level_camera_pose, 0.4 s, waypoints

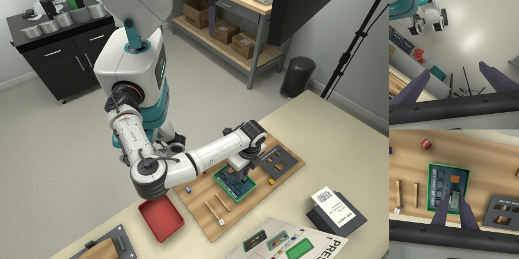R 141 740 356, 0 100 -1, 79 1 61, 25. L 56 467 992, 0 100 0, 5 0 100, 128. Base. Camera 1662, -4 78 62, 100 5 0
R535685339500600499579501561025 L514617498500600500505500600128 B500500500

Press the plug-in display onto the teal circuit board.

R535687339501600499579500561015
